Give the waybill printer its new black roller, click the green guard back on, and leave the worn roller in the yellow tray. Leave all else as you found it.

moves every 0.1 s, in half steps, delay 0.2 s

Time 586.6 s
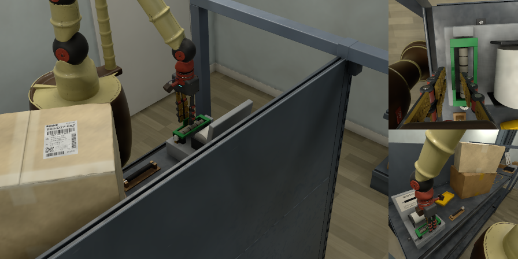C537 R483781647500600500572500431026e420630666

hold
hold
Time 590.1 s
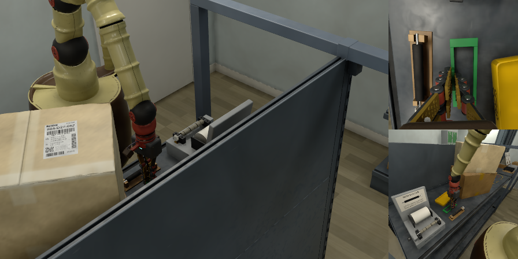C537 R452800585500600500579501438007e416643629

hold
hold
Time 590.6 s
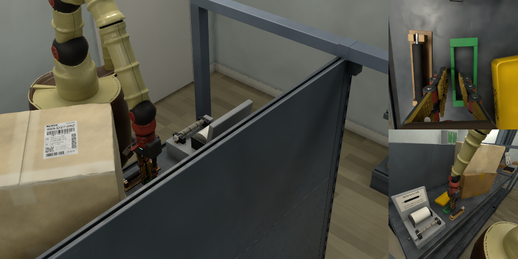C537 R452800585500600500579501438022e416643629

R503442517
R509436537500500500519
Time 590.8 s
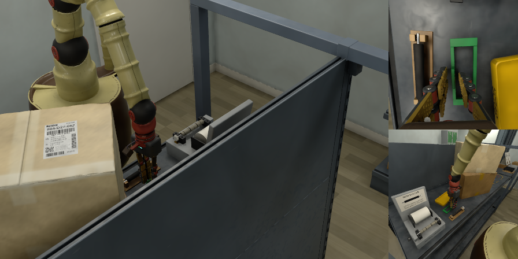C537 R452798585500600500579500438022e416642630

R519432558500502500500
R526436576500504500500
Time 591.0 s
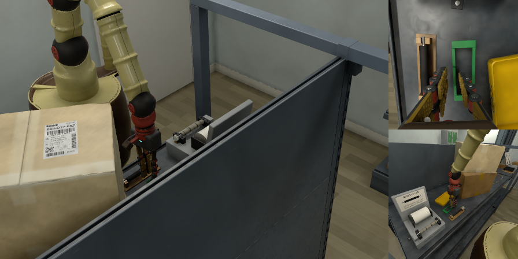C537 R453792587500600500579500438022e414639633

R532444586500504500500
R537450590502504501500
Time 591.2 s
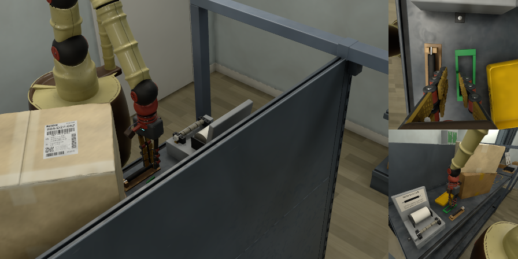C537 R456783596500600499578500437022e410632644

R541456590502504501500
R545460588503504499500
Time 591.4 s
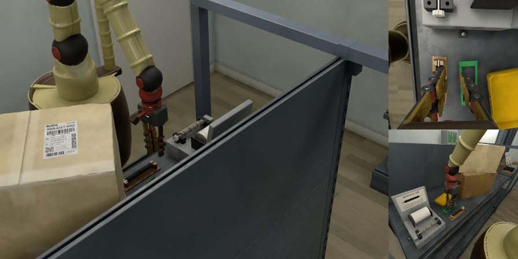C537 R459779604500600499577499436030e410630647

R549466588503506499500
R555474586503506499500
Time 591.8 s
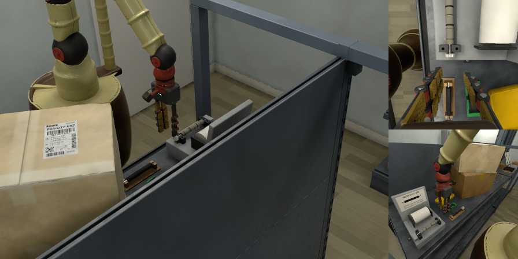C537 R469772622500600499574499433041e408626659

R561516573503504499500
R551526560
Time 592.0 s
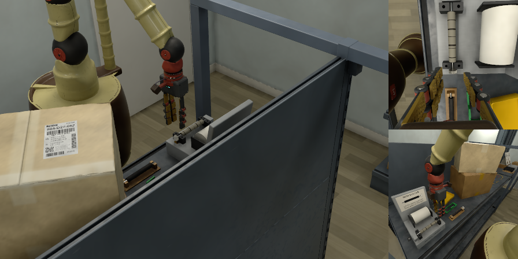C537 R476771631500600499574499432041e410625662

R532530540
R517526521
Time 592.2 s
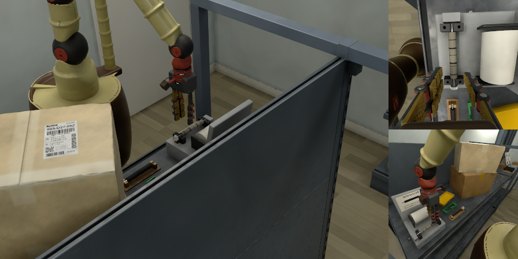C537 R483773639499600499573500431041e415627664

R505516509
hold
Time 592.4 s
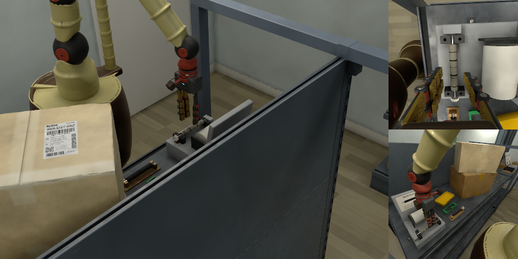C537 R486777642499600499573500431041e419629665

hold
hold
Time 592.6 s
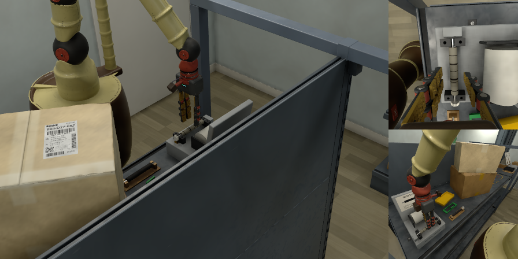C537 R487778643500600500573500431041e421630665

R497516501500502500500
R497534501500502500460
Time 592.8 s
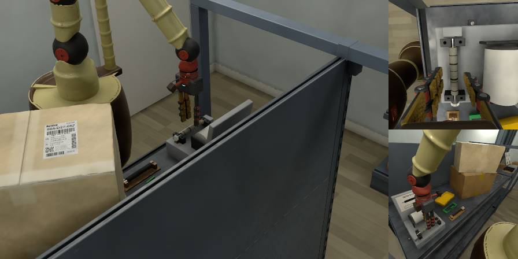C537 R487778643500600500573500431041e421630665

R497538501
R498528499
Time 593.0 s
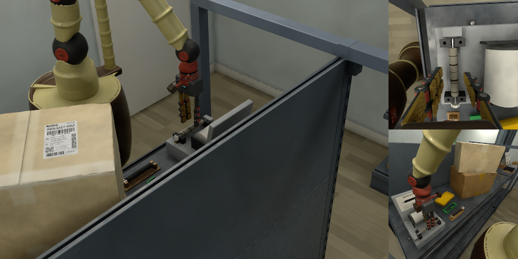C537 R486781643500600500572500431041e422630664

R496514498
hold
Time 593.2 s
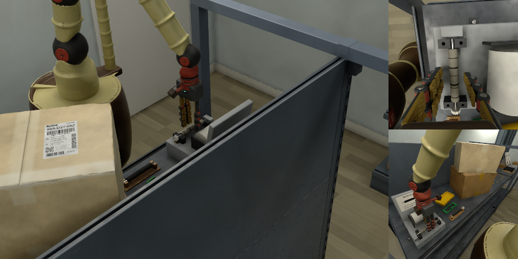C537 R487785643500600500572500431041e425633663

R496496500
hold
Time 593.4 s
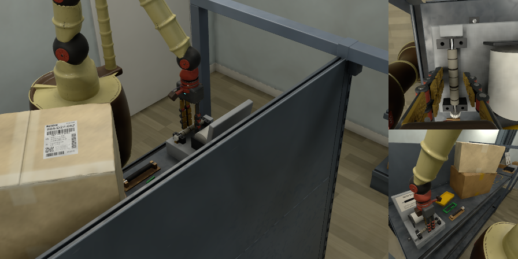C537 R487786643500600500572500431036e426634663

hold
hold
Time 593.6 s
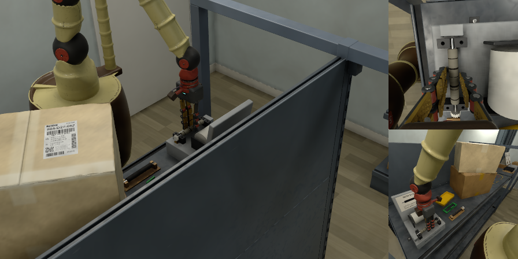C537 R487786643500600500572500431018e426633663

hold
hold
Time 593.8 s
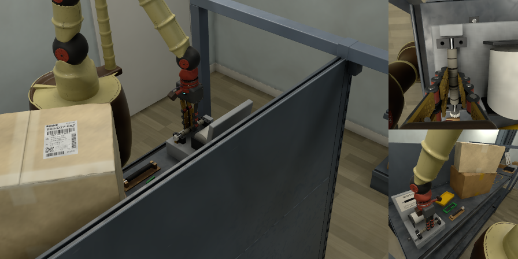C537 R487786643500600500572500431017e426634663

R496478503
R495458497
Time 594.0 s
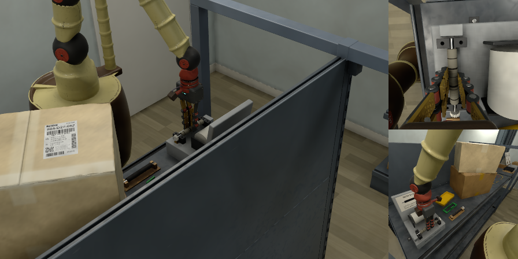C537 R487786643500600500572500431017e426633663

R483438481
R469432459500498500500
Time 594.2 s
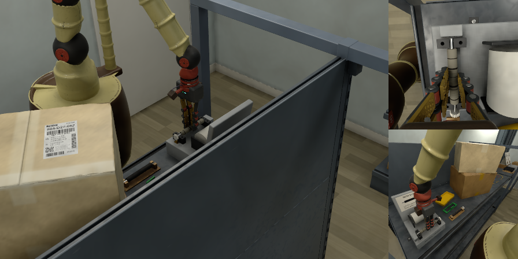C537 R487784643500600500572500431016e425633663

R460436435500496500500
R458446416499494502500
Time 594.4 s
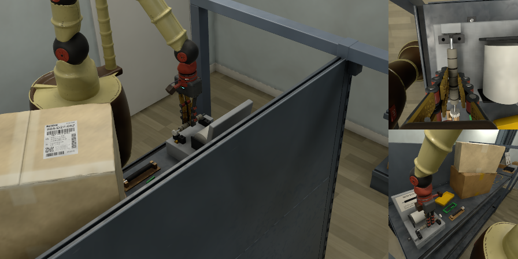C537 R485778640500600500572500431016e421630664

R462460402499492502500
R469472397499492502500
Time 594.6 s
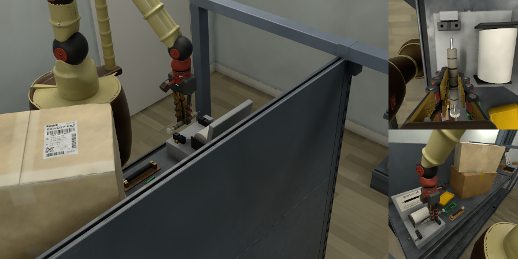C537 R481771633501600500573499432016e415627663

R478484392499492502500
R483494390497490501500
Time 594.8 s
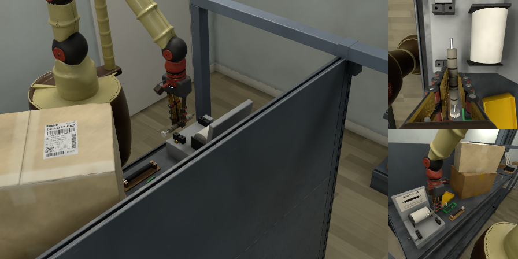C537 R477768622501600501575500434016e411626660

R489502388497490501500
R491506389497490501500
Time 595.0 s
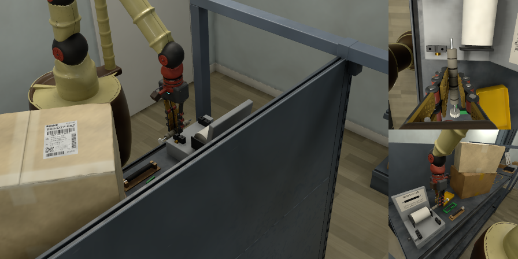C537 R475766611500600501577501437016e411626656

R495512389498490499500
R500518389498490499500
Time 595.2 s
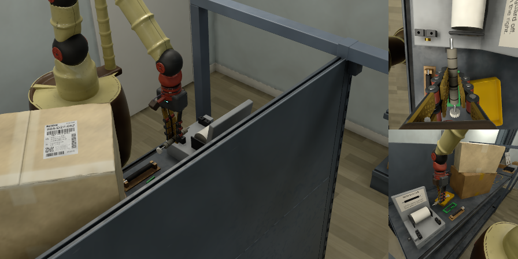C537 R474767599500600501580501439016e413628650

R499526391498492499500
R497534394497492501500
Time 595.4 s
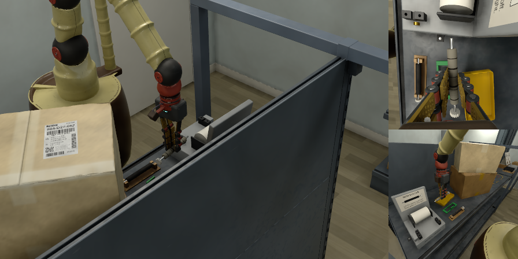C537 R474769587500600501582501442016e415631644

R493546399496492498500
R490554404496492498500
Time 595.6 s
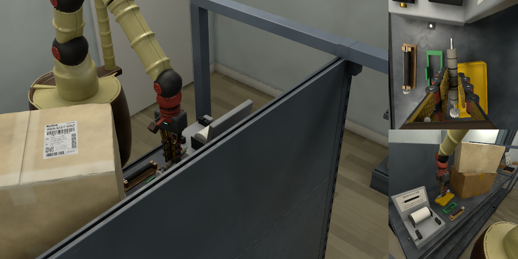C537 R474772576500600502583501445016e417635636

R486558414498492499500
R486558427
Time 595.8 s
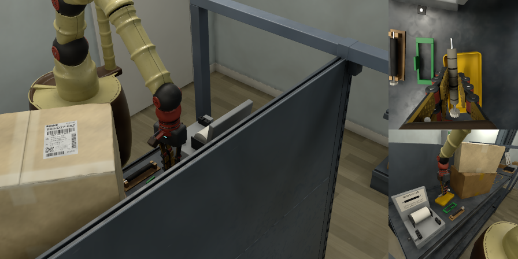C537 R474777566500600501585501447016e420640629

R488552450
R492538474496498498500
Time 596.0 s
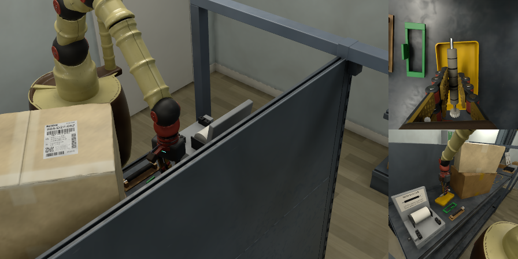C537 R472783557500600502586501450016e422646622

R495518491
R497504501
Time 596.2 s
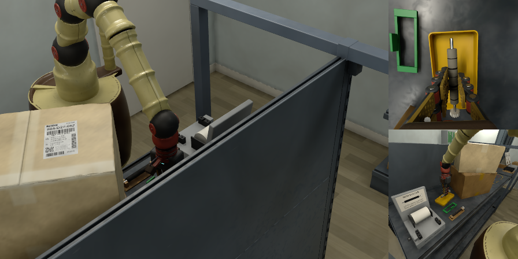C537 R471790551500600501587501450016e423652616

hold
hold
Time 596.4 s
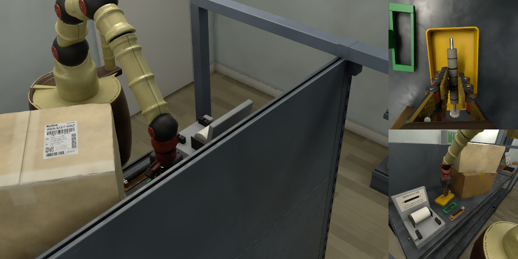C537 R471791551500600500587500450016e423652615

hold
hold
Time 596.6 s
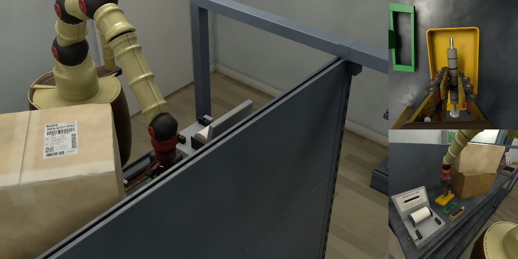C537 R471791551500600500587500450016e423652616

R499498502
hold
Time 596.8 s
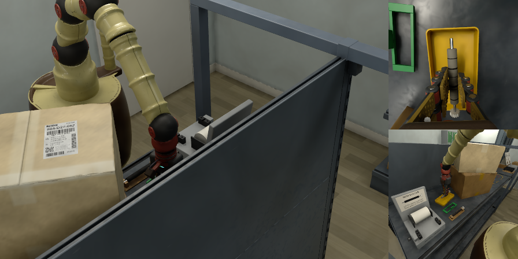C537 R471791551500600500587500450016e423652615

hold
hold
R497518501
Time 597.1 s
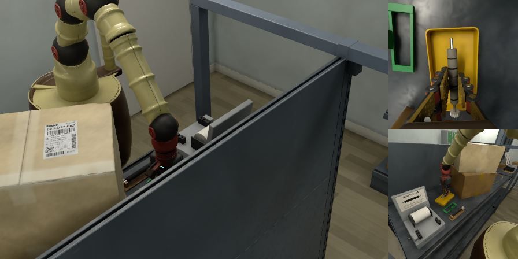C537 R472791551500600500587500450016e423652615

R497538501500502500500
R497550501
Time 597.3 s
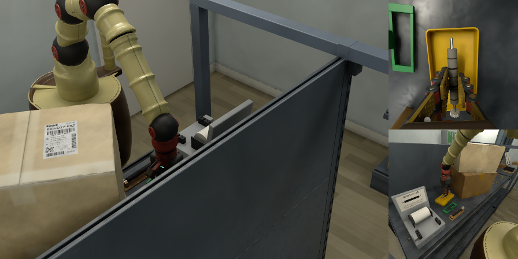C537 R472791551500600500587500450016e423652615

R498542499
R497530501
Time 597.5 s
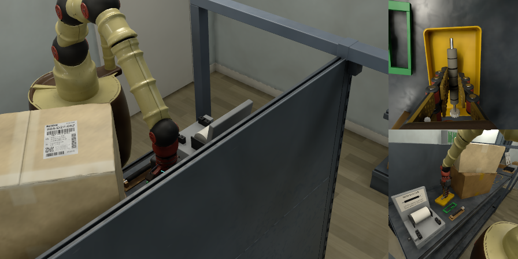C537 R471797552500600501586500450016e425655614

R496518503498500499515
R497506501498500499510
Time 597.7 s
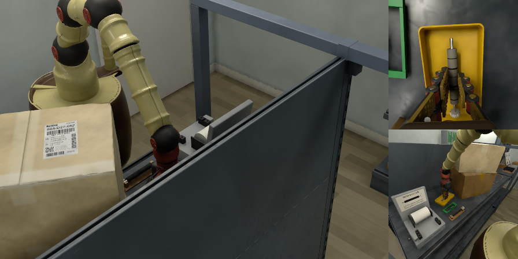C537 R471801551500600501586500450016e426658612

hold
hold
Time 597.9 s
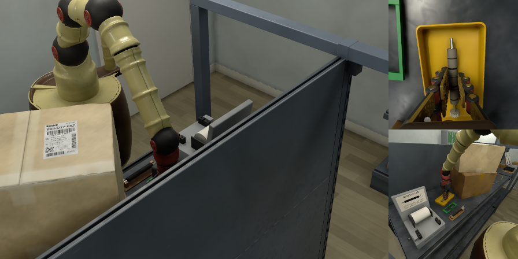C537 R471803551500600500586500450016e426659612

R500498500
hold
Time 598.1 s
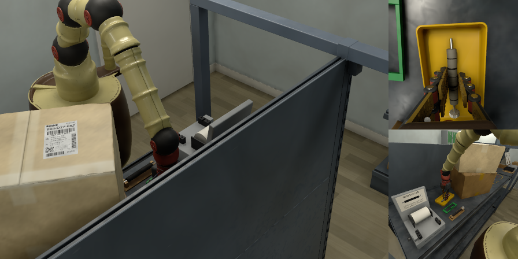C537 R471803551500600500586500450024e426659611

hold
R496496503
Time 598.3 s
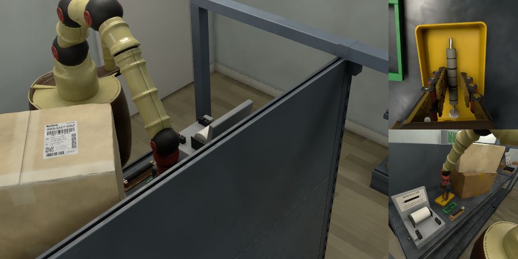C537 R472804551500600500586500450027e426659611

hold
hold
hold
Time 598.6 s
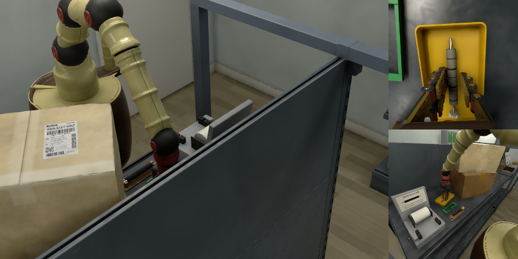C537 R472804551500600500586500450027e426659611

R499478502
R497460501
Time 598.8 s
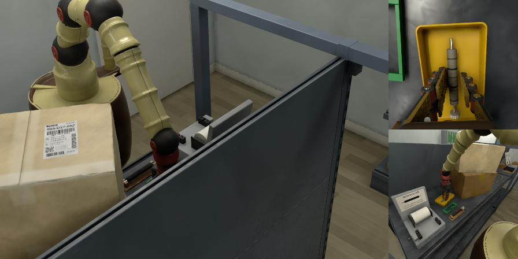C537 R471804551500600500586500450027e426659611

R495444506
R486442520500500500514
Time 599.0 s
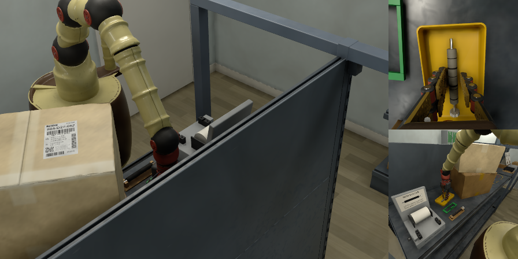C537 R472800551500600500586500450027e425657613

R472440540500504500500
R457444564502508501500
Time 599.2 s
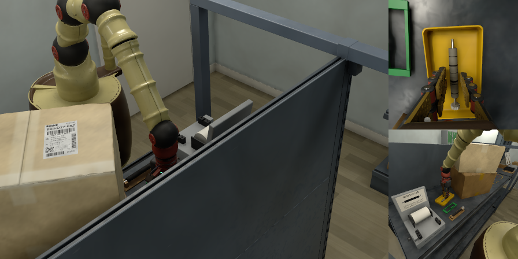C537 R471796552500600500586499450027e425655614

R445452578502512501500
R441460587502514501500
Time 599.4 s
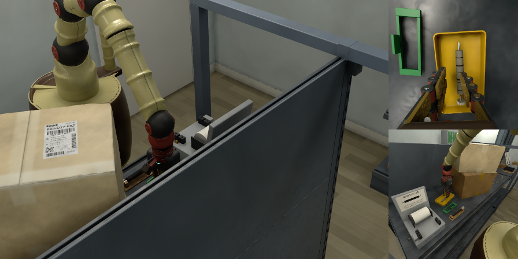C537 R468790557500600500585499448029e422650618

R437474590502514501500
R437486590502514501500
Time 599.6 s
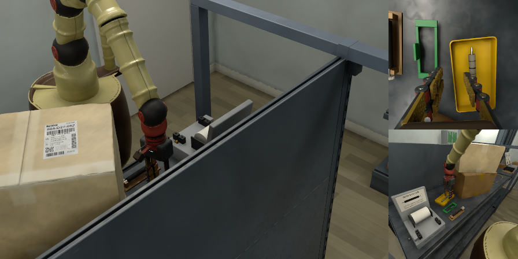C537 R462785566501600500583499444041e417643624

R437498592501514503500
R437508590501514503500
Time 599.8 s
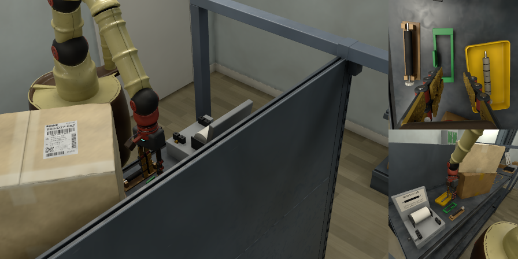C537 R455783575501600499580499440041e413637631

R444524582502514501500
R451538570502512501500
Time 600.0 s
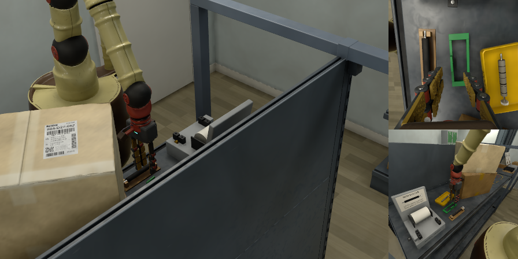C537 R449783585500600499577499436041e409634637

R468540544
R483534521
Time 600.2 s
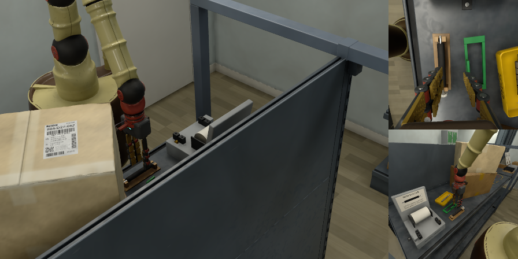C537 R443786593500600499573499432041e406632641

R495518506
R496504503
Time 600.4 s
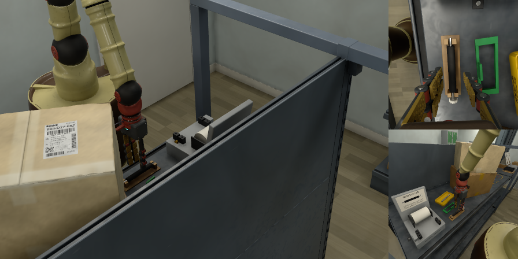C537 R441791597500600499572499431041e406633642

hold
hold
